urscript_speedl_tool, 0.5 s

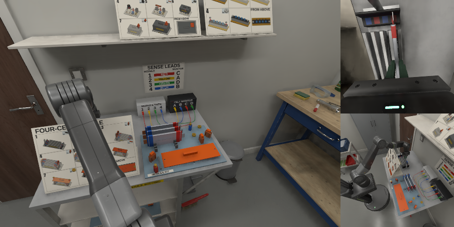R -442 620 716, 0 100 0, -22 0 98, 10. Base. Camera 711, 0 58 81, 100 0 0

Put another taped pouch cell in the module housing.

speedl(in_tool([-0.001, -0.001, -0.031, 0.00, -0.01, 0.00]), a=5)
rq_move(198)
set_base([0.000, 0.000, 0.000])
